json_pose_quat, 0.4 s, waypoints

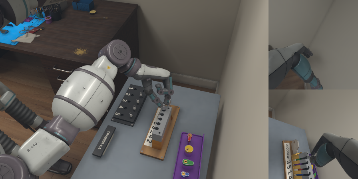R 782 37 992, 34 -30 -89, 79 61 10, 0, tips 22 45 153, 24 71 155, 9 55 79. L 614 531 1296, 78 -26 -57, -23 -96 14, 119, tips 21 14 152, 30 -130 154, 6 -130 154. Camera 884 -542 1642, -24 67 -71, 96 28 -6
{"right": {"position": [0.782, 0.037, 0.992], "rotation": [0.226, 0.439, 0.868, -0.057], "gripper": 0.000, "thumb": [0.022, 0.045, 0.153], "index": [0.024, 0.071, 0.155], "middle": [0.009, 0.055, 0.079]}, "left": {"position": [0.614, 0.531, 1.296], "rotation": [0.114, 0.883, -0.070, 0.449], "gripper": 0.119, "thumb": [0.021, 0.014, 0.152], "index": [0.030, -0.130, 0.154], "middle": [0.006, -0.130, 0.154]}}

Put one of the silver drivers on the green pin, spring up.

{"right": {"position": [0.783, 0.038, 0.990], "rotation": [0.229, 0.439, 0.867, -0.055], "thumb": [0.023, 0.053, 0.150], "index": [0.025, 0.063, 0.152]}, "left": {"position": [0.614, 0.531, 1.297]}}
